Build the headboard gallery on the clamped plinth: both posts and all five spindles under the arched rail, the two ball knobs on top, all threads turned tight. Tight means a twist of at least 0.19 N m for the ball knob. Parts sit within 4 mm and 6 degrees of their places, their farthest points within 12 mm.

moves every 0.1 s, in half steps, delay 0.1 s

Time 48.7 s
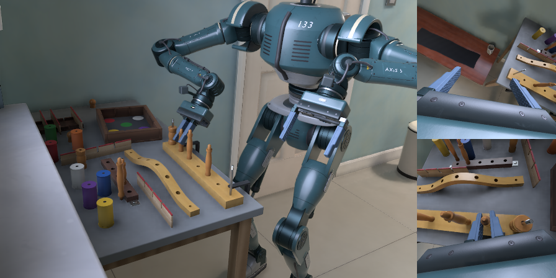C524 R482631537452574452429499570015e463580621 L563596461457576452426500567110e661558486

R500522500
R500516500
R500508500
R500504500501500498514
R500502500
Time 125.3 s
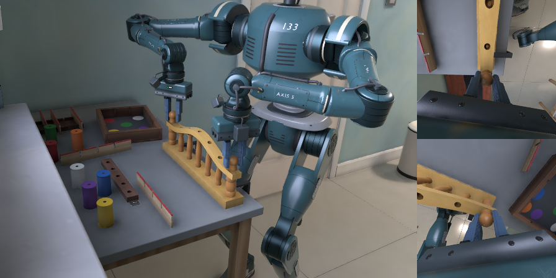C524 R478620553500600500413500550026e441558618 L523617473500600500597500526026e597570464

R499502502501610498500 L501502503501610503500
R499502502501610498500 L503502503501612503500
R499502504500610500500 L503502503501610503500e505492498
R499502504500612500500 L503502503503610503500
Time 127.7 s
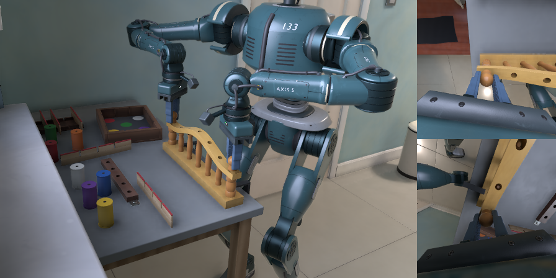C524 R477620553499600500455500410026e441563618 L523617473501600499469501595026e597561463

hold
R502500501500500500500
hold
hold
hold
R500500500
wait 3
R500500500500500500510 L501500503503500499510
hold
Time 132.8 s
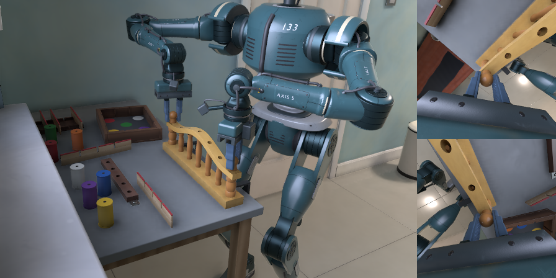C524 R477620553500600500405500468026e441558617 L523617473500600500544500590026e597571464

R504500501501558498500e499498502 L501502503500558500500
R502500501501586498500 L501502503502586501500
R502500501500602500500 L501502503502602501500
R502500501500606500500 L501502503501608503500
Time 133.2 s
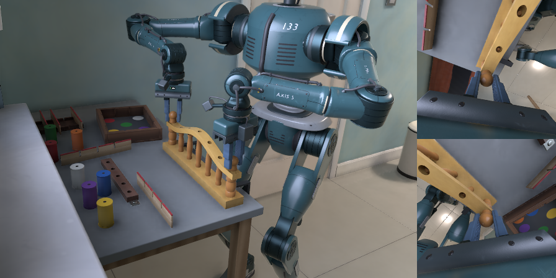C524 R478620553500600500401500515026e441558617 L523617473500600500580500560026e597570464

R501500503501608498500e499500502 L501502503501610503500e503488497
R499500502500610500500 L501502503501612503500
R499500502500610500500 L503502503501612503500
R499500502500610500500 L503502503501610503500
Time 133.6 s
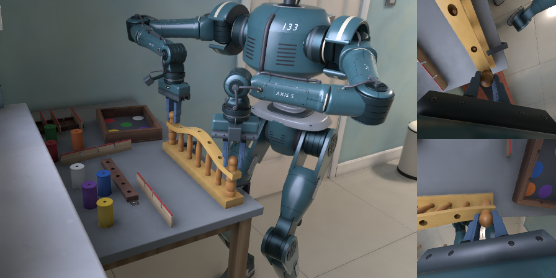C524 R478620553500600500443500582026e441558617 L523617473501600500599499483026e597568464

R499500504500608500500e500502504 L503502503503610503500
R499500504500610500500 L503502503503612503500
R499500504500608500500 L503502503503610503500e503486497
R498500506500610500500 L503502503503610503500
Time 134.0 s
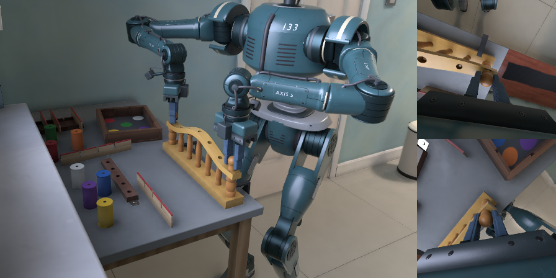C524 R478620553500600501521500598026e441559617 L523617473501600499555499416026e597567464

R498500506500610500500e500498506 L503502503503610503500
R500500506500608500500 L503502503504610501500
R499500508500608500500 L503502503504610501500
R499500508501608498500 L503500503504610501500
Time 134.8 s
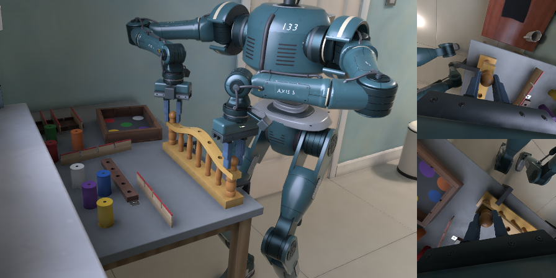C524 R477620552500600500596500473026e441561617 L523617473499600499413499451026e597563463

R503500510501608498500e502502505 L503500503502610501500
R505500508501608498500e500500504 L501500503502610501500
R505500508501608496500e500500504 L501500503502610501500
R506500507501608496500e500504504 L501500503501610503500
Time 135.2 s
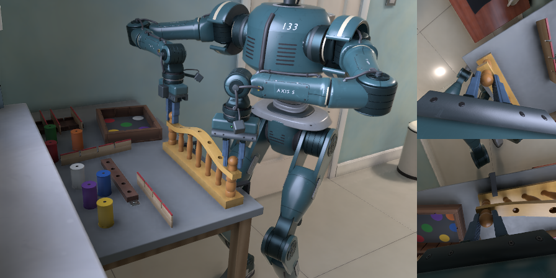C524 R477620552499600500546500411026e441562618 L523617473500600500405500530026e597563463

R506500507501608498500e500506504 L501500503503608503500
R506500507501600498500e501506503 L501500503503600503500
R507500505501588498500e499502502 L501500503503590503500
R507500505501558498500 L501500503503560503500
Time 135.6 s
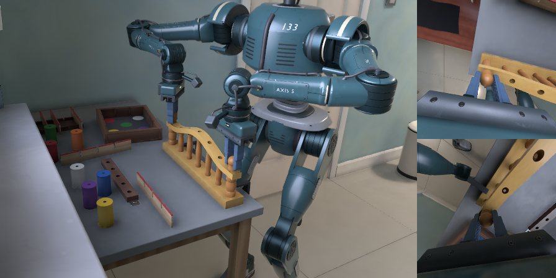C524 R477620553499600500471500404026e441563618 L523617473501600499452501588026e597562463

R505500504501524498500 L501500503504524501500
hold
hold
R500500500500500500500
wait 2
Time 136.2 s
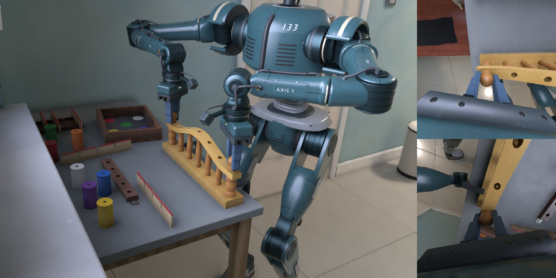C524 R477620553499600500453500412026e441563618 L523617473501600499470501595026e597561463

hold
R502500501500500500510 L501500503504500501510
hold
hold
hold
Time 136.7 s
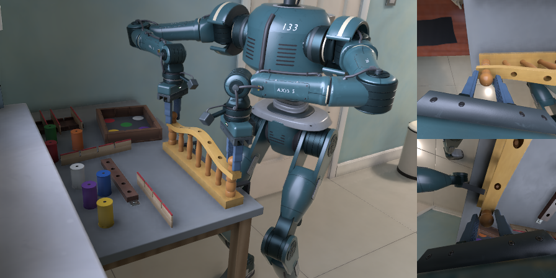C524 R477620553499600500453500412036e441563618 L523617474500600500470500595036e597562463

R500500500500494500500 L500500500500494500500
R502500501501464498500 L500500500500466500500
R504500501501432498500 L500500500500434500500
R502500501498410499500 L500500500499410497500
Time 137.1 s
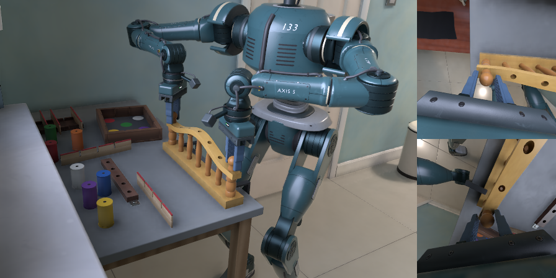C524 R477620553500600501470501404036e441563618 L523618474500600500454500589036e597562463

R501500503498398499500 L500500500499396497500
R499500502500394500500 L500500500499392497500e500502500
R500500500500390500500e499490497 L500500500499392497500
R501498498499390502500 L498500499499392497500
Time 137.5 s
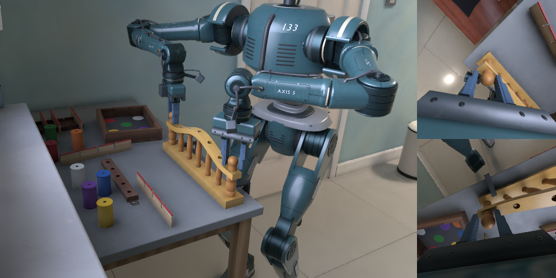C524 R478620553501600500545500411036e441563619 L523617474500600500405500531036e597563463

R500500500499392502500 L500500500498392499500
R500500500500392500500 L500500500498392499500
R500500500500392500500 L500500500501392498500
R498500499500390500500e499492497 L500500500501390498500e497504501
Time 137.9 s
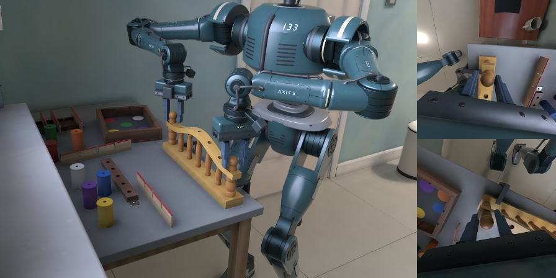C524 R478620553500600500596500471036e441562618 L523617474500600500412500453036e598565463

R500500500500390500500 L500500500499390497500
R500500500500392500500 L500500500499392497500
R500500500500392500500 L500500500499392497500
R500500500500392500500 L500500500499392497500e500500500
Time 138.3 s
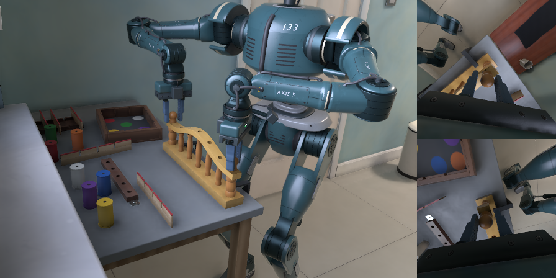C524 R478620553501600501586499551036e441561618 L523618474500600500475500403036e597566463

R500500500499392502500 L500500500501392498500
R500500500499392502500e498490499 L500500500500392500500
R500500500500392500500 L500500500499392497500
R500500500500390500500 L500500500499390497500
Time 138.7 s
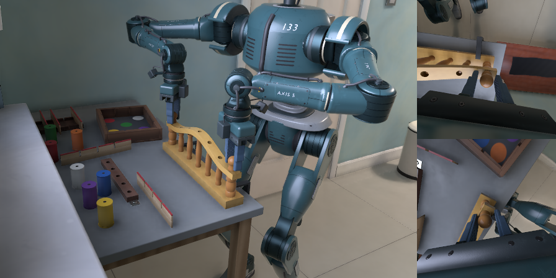C524 R478620553500600500523500597036e441560618 L523618474500600500553500415036e598567463

R499500502500390500500 L500500500499390497500
R500500500500392500500 L500500500499392497500
R500500500500392500500e500492500 L500500500501392498500e500504500
R500500500500392500500 L500500500500392500500
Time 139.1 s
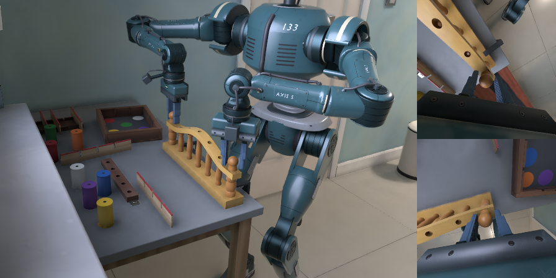C524 R478620553500600501444500583036e441559618 L523618474501600500598499481036e597570464

R500498500500392500500 L501500498498392499500
R500500500500390500500 L500500500499390497500
R500500500498392499500 L500500500499392497500
R500500500500402500500e500492500 L500500500499402497500e499506502
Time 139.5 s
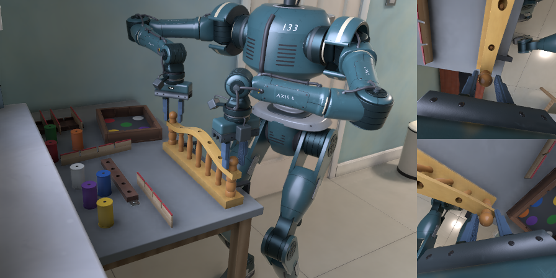C524 R478620553500600501401500516036e441558617 L523618474500600500581500558036e597571464

R500500500500418500500 L500500500500418500500
R500500500500452500500 L500500500500452500500
R500500500500484500500
R500500500
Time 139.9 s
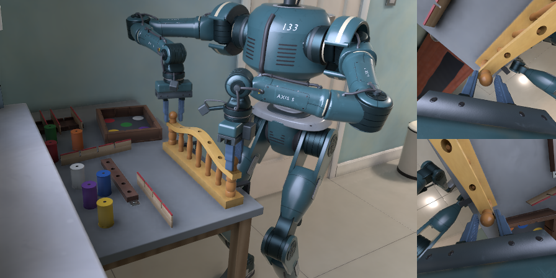C524 R478620553500600501405500468036e441557617 L523617474500600500544500590036e597573465

R500500500500500500488 L500500500500500500488
R500502500
L500502500
hold
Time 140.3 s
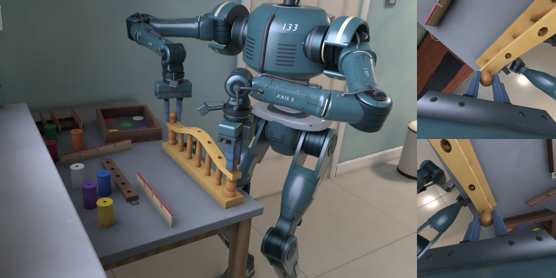C524 R477620553500600500405500468026e440557617 L523617473500600500544500590026e597573465

R504502501500506500500 L501502503500506500500
R504502501500534500497 L501502503500536500497
R504502501501566498500 L501502503500568500500
R502502501500592500500 L501502503502592501500
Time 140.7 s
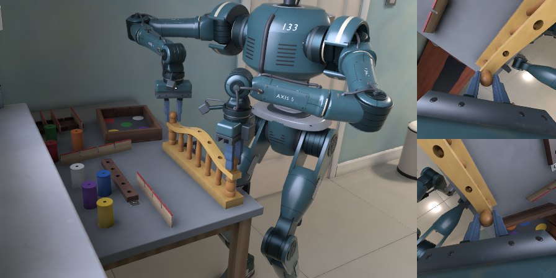C524 R477620553500600500401500484026e441557617 L523617473500600500559500581026e597573465

R502502501500604500500e500500500 L501502503501604503500e501486496
R502502501501608498500 L501502503501608503500
R502502501501610498500 L501502503501610503500
R499502502500610500500 L501502503501612503500
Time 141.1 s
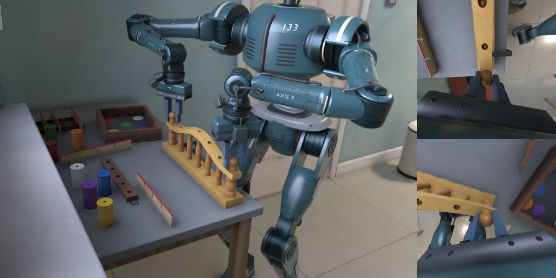C524 R478620553500600501418500557026e441558617 L523618473500600500598500518026e597570464

R499502502500610500500 L501502503501612503500
R499502502500610500500e500500504 L503502503501610503500e503490497
R499502504500610500500 L503502503503610503500
R499502504500608500500 L503502503503610503500
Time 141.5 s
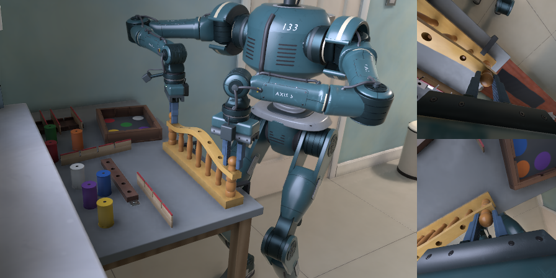C524 R478620553500600501486499599026e441559617 L523618473501600499580499440026e597569464

R498502506500608500500 L503502503503612503500e505492498
R498502506500610500500 L503502503504610501500
R498502506500610500500 L503502503504610501500
R498502506500610500500e499498508 L503502503504610501500
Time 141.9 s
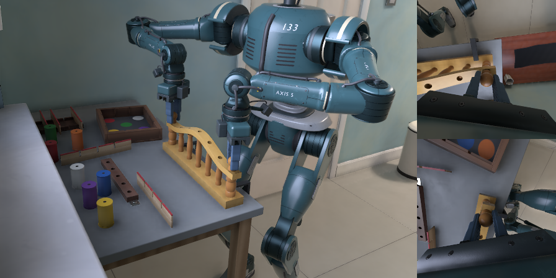C524 R478620552500600501563500578026e441560617 L523618473500600499511498401026e597567463

R499502508500608500500 L503502503504610501500e505490498
R499502508500610500500 L503502503504610501500
R501502509501610498500 L504500501504610501500
R501502509501610498500 L504500501504612501500
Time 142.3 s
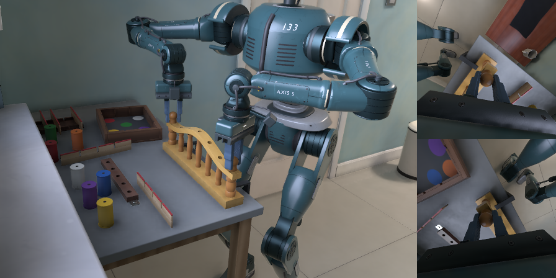C524 R477620552500600500600500508026e441560617 L523618473499600499435499424026e597565463

R503502510503608499500 L504500501502610501500
R503502510503608499500 L504500501502610501500e501490498
R503500510501608498500 L504500501502610501500
R505500508501608498500e500500504 L502500501501610503500
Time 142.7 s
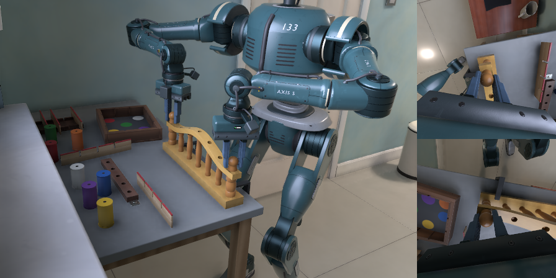C524 R477620552499600500574500432026e441562618 L523618473500600500400500496026e597564463

R505500508501608496500e500498504 L501500503501610503500
R506500507501610496500e500504504 L501500503501610503500
R506500507501608498500e500506504 L501500503501608503500
R506500507501598498500e500504504 L501500503503598503500
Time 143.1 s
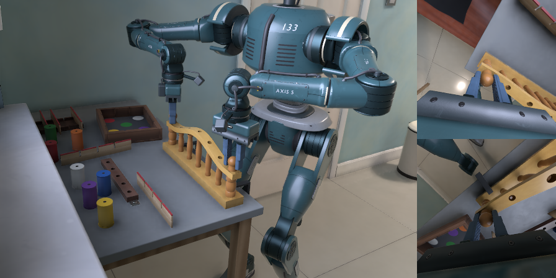C524 R477620553499600500501500400026e441563618 L523618473501600500429501570026e597563463

R507500505501580498500e499500502 L501500503503580503500
R507500505501548498500e501504503 L501500503503548503500
Re501504503
hold
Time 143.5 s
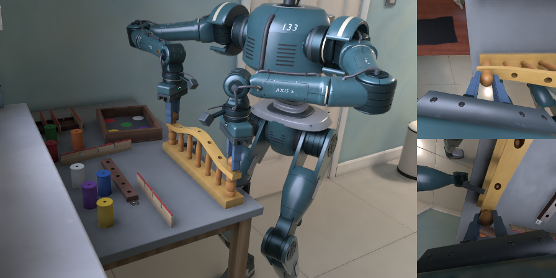C524 R477620553499600500454500411026e441563618 L523618473501600499470501595026e597562463

hold
R500500500500500500500
hold
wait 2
R502500501500500500510 L501500503504500501510
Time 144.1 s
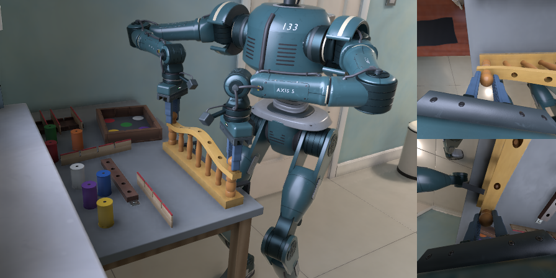C524 R477620553499600500453500411026e441563618 L523618473500600499470501595026e597562463

hold
hold
hold
R500500500500486500500 L500500500500488500500
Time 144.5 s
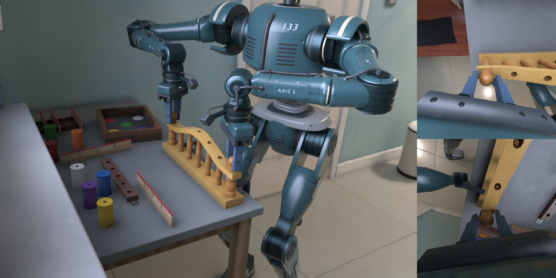C524 R477620553499600500453500412036e441563618 L523618474500600500470500595036e597562463

R504500501501458498500 L500500500500460500500
R504500501501432498500 L500500500501432498500
R502500501498414499500 L500500500499414497500
R500500500498404499500 L500500500499404497500
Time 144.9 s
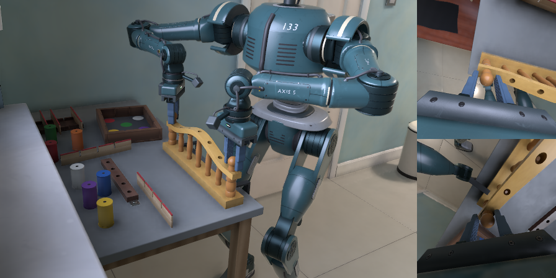C524 R478620553500600501489501401036e441563618 L523618473500600500438500578036e598563463

R499500502500400500500e498492499 L499500502499400497500e502498501
R500500500499400502500 L500500500499400497500
R500500500499400502500 L498500499498402499500
R500500500500402500500 L500500500500402500500
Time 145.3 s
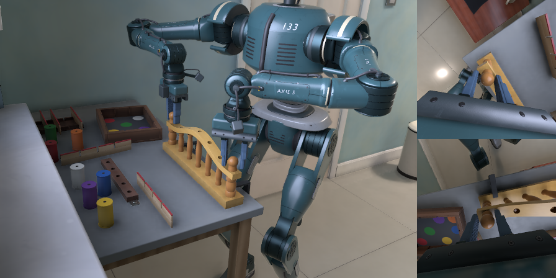C524 R478620553500600500559500420036e441562618 L523618474500600500401500515036e597563463

R500500500500402500500 L500500500501402498500
R500500500500402500500e498490499 L500500500499400497500
R500500500500402500500 L500500500499400497500
R500500500500400500500 L500500500499402497500e500500500
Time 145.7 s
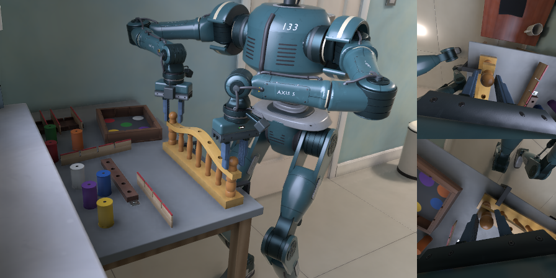C524 R478620553500600500598500480036e441561618 L523618474500600500417500444036e597565463

R500500500500400500500 L500500500499402497500
R500500500500400500500 L500500500498400499500
R500500500500400500500 L500500500500400500500
R500500500500406500500 L500500500501406498500
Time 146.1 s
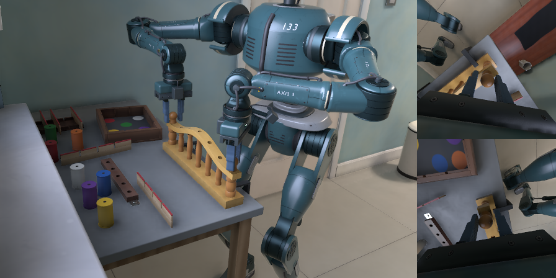C524 R478620553501600501585499553036e441561618 L523618474500600499477499403036e597566463

R500500500500414500500 L500500500501414498500
R500500500500434500500e498490499 L500500500501434498500
R500500500497466501500 L500500500500466500500
L500500500500490500500
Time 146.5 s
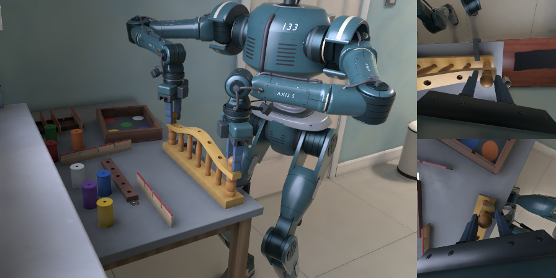C524 R478620553500600501544499590036e441560618 L523618474500600500532500405036e597568464

R499500502500500500500
R500500500502500501486 L500500500500500500486
hold
R500502500500500500500
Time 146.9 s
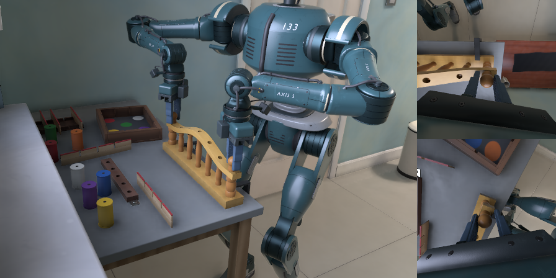C524 R478620553500600500542500591031e441559618 L523618473500600500534500406027e597568464

hold
hold
R502502505501500498494 L499502502500500500494
R502502505501512498500 L499502502500512500500
R502502505501540498500 L499502502500542500500e501490498
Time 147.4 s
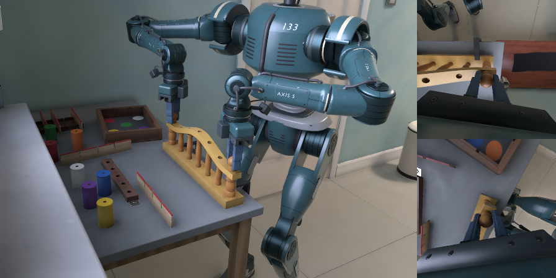C524 R477620553500600500543500590026e441559617 L523618473500600500533500406025e597568464

R502502505501568498500 L499502502499570502500
R502502505501588498500 L499502502501586503500
R502502505501598498500 L499502502501596503500
R502502505501600498500 L499502504501600503500
